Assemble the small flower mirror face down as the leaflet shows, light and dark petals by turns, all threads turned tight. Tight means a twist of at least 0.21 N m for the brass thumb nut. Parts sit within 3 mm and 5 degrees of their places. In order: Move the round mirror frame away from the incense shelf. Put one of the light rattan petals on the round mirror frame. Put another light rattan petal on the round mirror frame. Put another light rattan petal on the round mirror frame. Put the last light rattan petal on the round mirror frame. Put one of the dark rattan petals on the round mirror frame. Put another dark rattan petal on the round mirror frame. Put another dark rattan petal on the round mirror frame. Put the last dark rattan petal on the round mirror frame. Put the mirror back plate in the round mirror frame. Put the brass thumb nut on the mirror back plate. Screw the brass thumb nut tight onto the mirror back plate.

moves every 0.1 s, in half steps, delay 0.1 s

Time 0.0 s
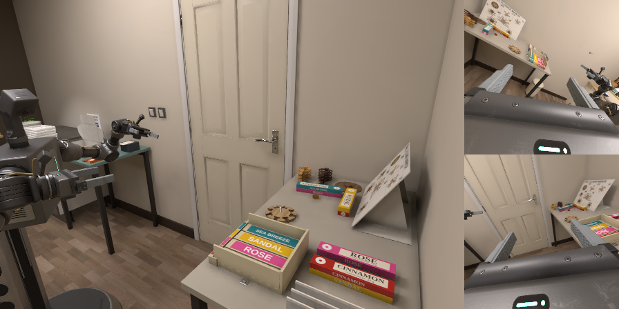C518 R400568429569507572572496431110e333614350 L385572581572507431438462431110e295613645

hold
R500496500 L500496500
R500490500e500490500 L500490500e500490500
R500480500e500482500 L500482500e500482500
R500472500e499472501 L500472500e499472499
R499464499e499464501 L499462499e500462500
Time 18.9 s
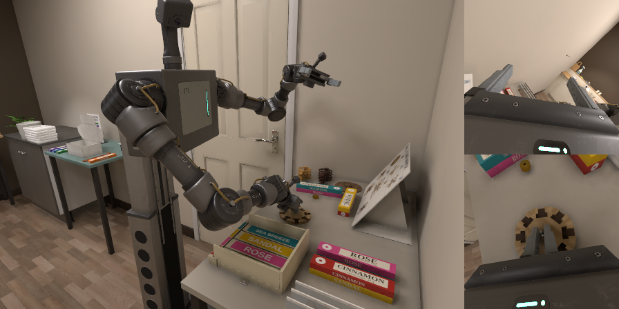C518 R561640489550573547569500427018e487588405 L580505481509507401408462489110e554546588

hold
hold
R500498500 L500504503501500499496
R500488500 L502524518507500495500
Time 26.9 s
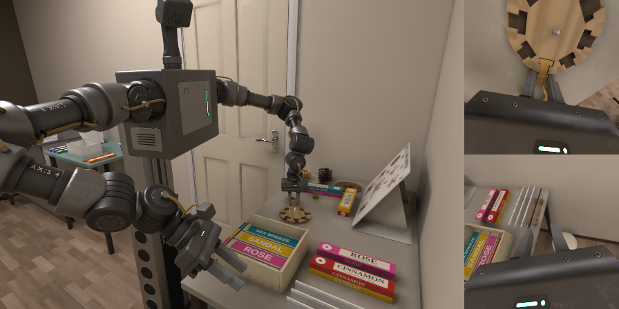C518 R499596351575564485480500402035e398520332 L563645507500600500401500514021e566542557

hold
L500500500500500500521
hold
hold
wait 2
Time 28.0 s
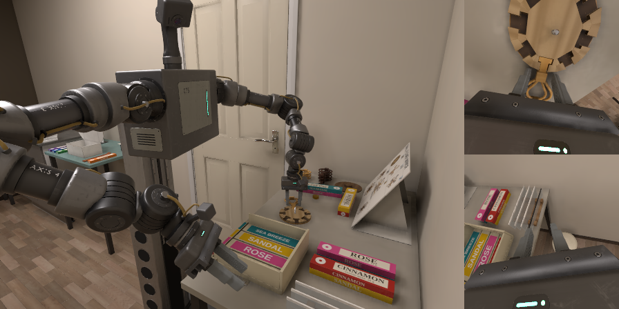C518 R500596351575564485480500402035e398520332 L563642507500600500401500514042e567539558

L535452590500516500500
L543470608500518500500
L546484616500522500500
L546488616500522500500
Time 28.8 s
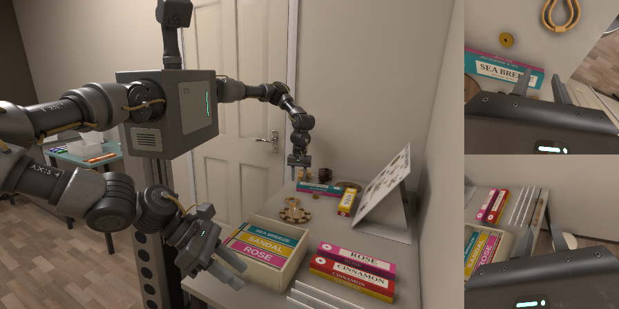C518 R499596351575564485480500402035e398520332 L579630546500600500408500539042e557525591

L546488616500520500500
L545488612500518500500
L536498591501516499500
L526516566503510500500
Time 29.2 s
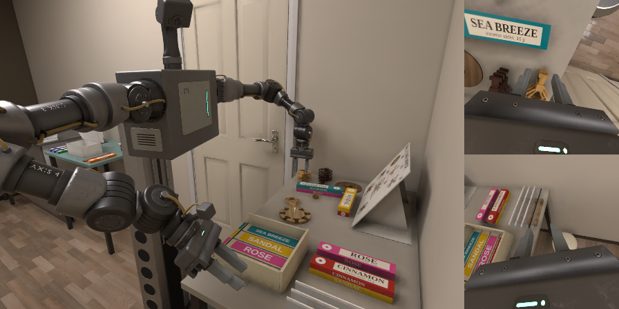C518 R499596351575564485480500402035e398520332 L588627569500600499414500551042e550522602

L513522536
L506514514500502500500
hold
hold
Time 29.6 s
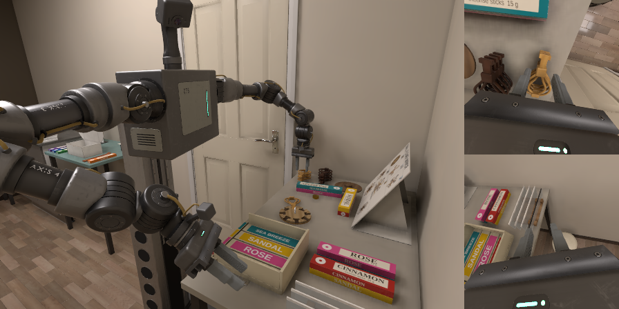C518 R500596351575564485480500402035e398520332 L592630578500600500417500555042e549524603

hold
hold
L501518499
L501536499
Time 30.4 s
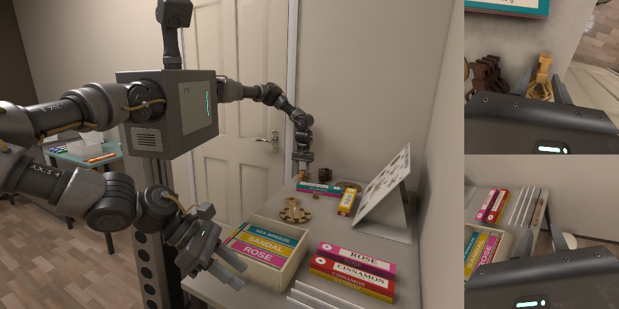C518 R500596351575564485480500402035e398520332 L592637578500600500417500555042e550527601

hold
hold
hold
L500494500
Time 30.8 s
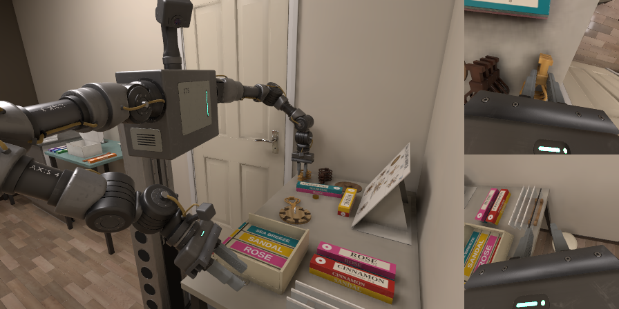C518 R499596351575564485480500402035e398520332 L592638578500600500417500555022e551527600

L499472499500498500493
L492446491500492500500
L478434462500476500500
L459438429500458500500
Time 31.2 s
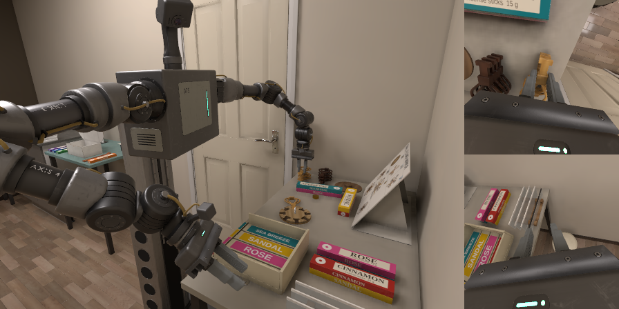C518 R500596351575564485480500402035e398520332 L591631577500600500415500552021e550524602

L443460401500444500500
L436484389500434500500
L434500382501426501500e533508457
L432502381499422501500e541510442
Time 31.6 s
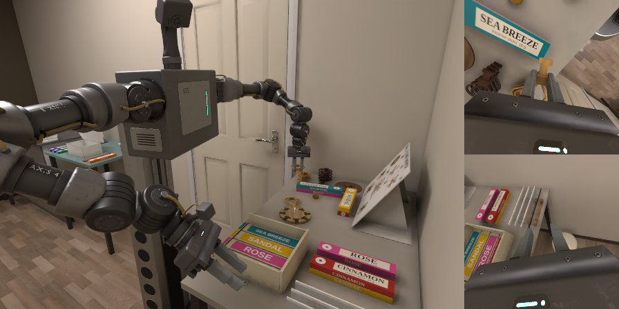C518 R499596351575564485480500402035e398520332 L580624557501600500401501515021e550522601

L432500381499418501500
L429500381499414501500
L431500382500414500500
L431500382500414500500
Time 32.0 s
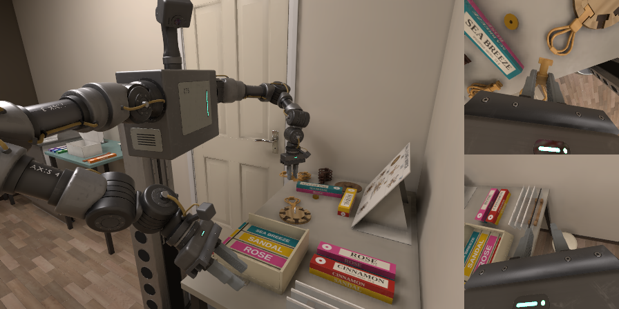C518 R499596351575564485480500402035e398520332 L566624533500600500409500459021e559525588

L434500382500416500500
L432500381499418501500e537518372
L431504382499424501500e531502354
L434512388500428500500e520508352
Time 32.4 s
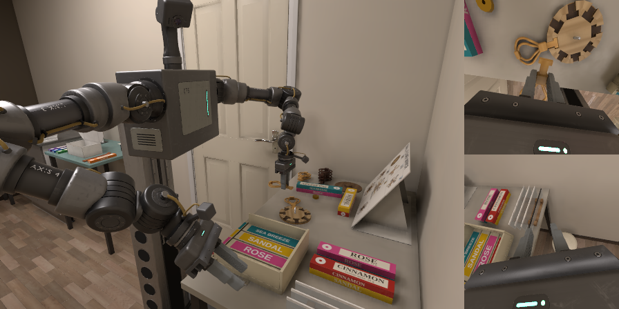C518 R500596351575564485480500402035e398520332 L553624509500600500444500417021e567530566

L445540403500436500500e504536375
L457568425500446500500
L473578458499464501500
L489566485499482499500
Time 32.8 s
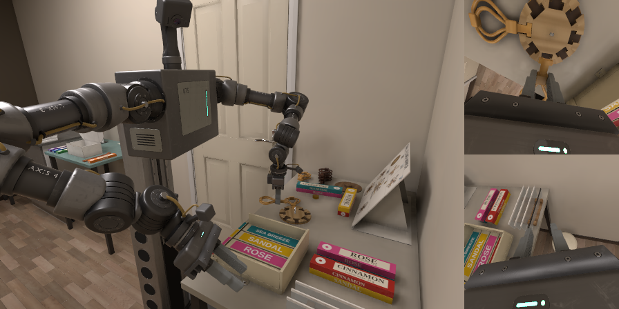C518 R499596350575564485480500402035e398520332 L542634491500600501482501402021e569536540

L500540500
hold
hold
hold
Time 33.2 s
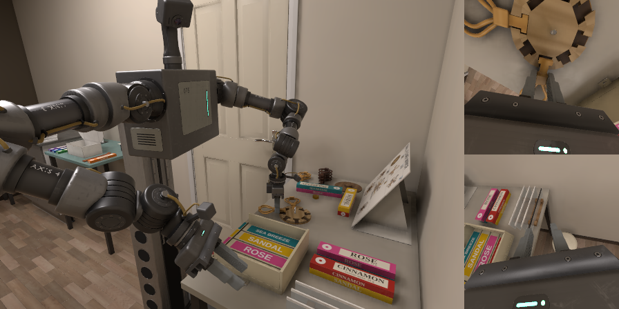C518 R500596351575564485480500402035e398520332 L542641490501600500487500401021e567544538

hold
L501508501
L500514503
L499520501
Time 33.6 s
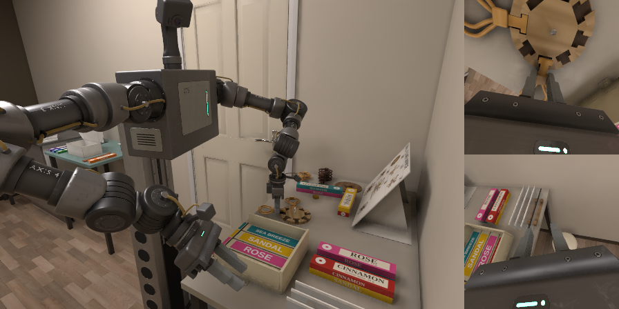C518 R499596351575564485480500402035e398520332 L542641490500600500487500401021e567544538

L500516500
L501516499
L500512500
L500508500
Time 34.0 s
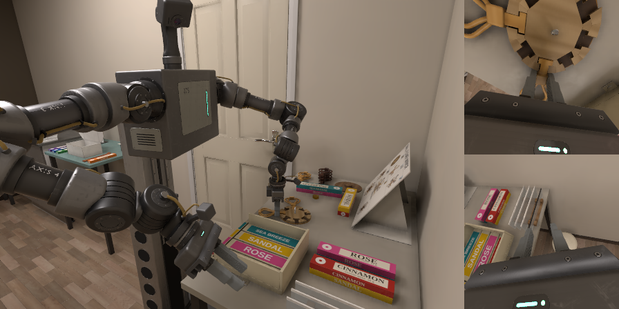C518 R499596351575564485480500402035e398520332 L542645490501600500487500401021e566546538

hold
hold
hold
L500500500500502500521
hold
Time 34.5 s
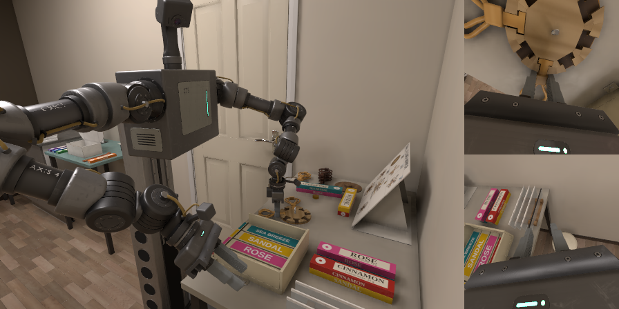C518 R499596351575564485480500402035e398520332 L542645490501600500487500401021e566547538

hold
hold
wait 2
L500482503500498500500
L502454504500496500500
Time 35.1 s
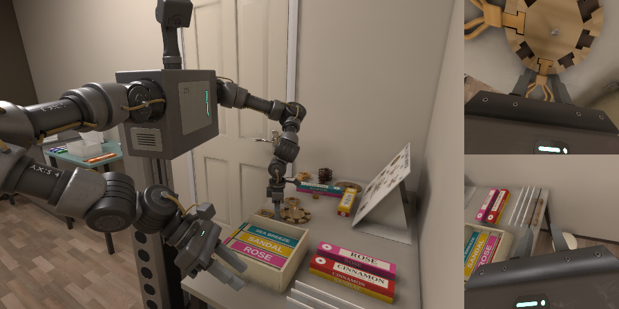C518 R499596351575564485480500402035e398520332 L542645490501600500486500401042e566547538

L511428518500490500500
L524416543500482500500
L541426571499474501500
L554456596500466503500e501450613
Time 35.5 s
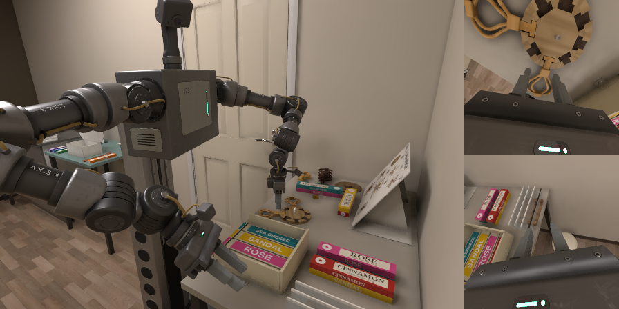C518 R499596350575564485480500402035e398520332 L544633494501600500492500400042e568539543

L562482611501462501500
L565496614500460500500
L566500615500458500500
L565500614500456500500
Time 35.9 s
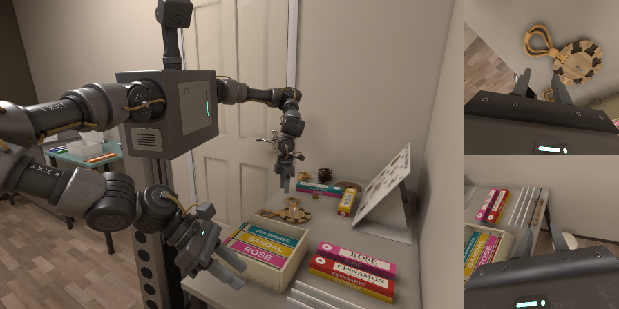C518 R500596351575564485480500402035e398520332 L555627514500600500517500402042e567531567

L563500613500454500500e458480602
L563500613501454499500
L565500614501454499500
L565502614500456500500
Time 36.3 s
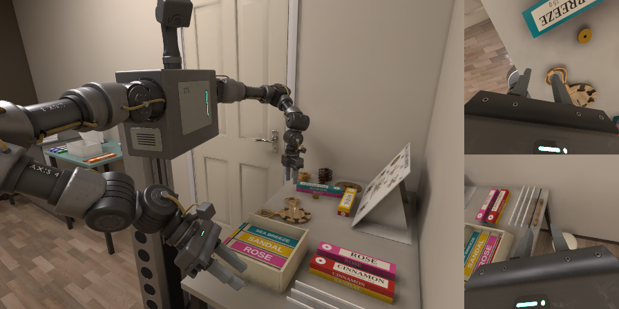C518 R499596351575564485480500402035e398520332 L568627537500600500547500412042e558528589

L567500614500458500500
L566500612500460500500
L564500611501464499500
R500500500 L561504608501468499500e483492522
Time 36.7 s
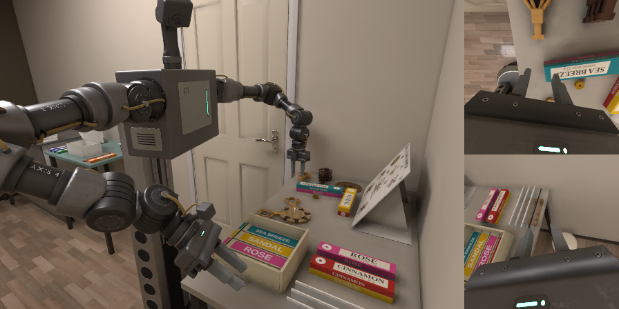C518 R499596351575564485480500402035e398520332 L581627560500600500571500429042e550526601

L550516588500474500500
L530538554500484500500
L513544522501492499500
L504526504
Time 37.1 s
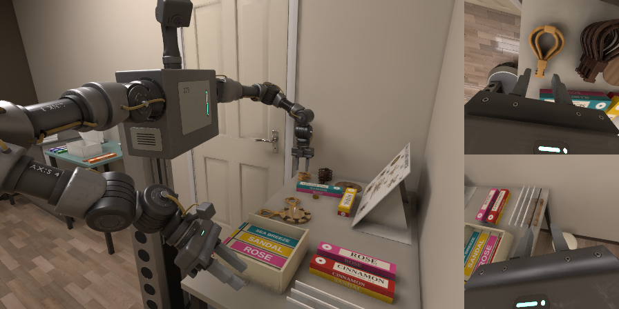C518 R499596351575564485480500402035e398520332 L591631577500600499582500443042e548527603

hold
L499498499500500500500
hold
hold
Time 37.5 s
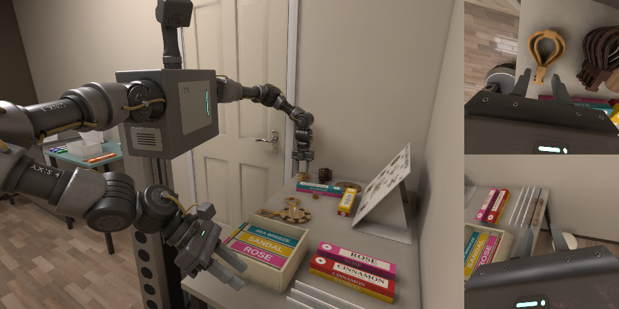C518 R499596351575564485480500402035e398520332 L592634578500600500583500444042e549528602

L500518500
L500536500
L500540500
L500530500500500500474
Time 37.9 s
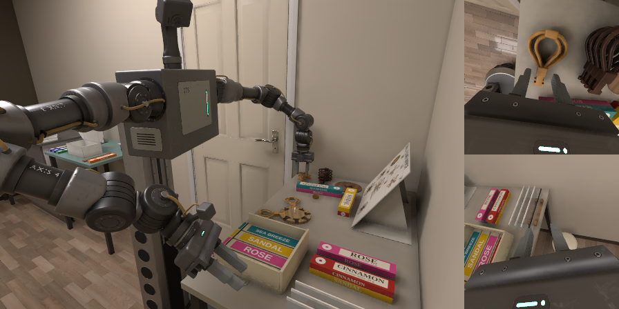C518 R499596351575564485480500402035e398520332 L592637578500600500583500445042e549530601

L500514500
hold
L500500500
hold
